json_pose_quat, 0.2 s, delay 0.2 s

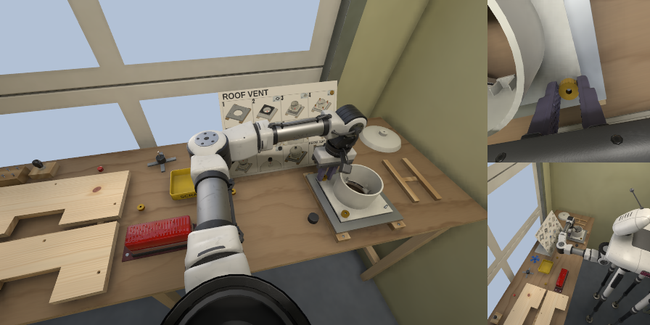R 669 -315 62, 0 0 -100, -9 100 0, 21. Base. Camera 249 -7 605, 68 -6 -73, -9 -100 0
{"arm": {"position": [0.669, -0.315, 0.062], "rotation": [0.000, 0.043, -0.999, 0.000], "gripper": 0.021}, "base": [0.000, 0.000, 0.000]}

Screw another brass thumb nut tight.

{"arm": {"position": [0.669, -0.316, 0.062], "rotation": [0.001, -0.006, -1.000, -0.002], "gripper": 0.013}}
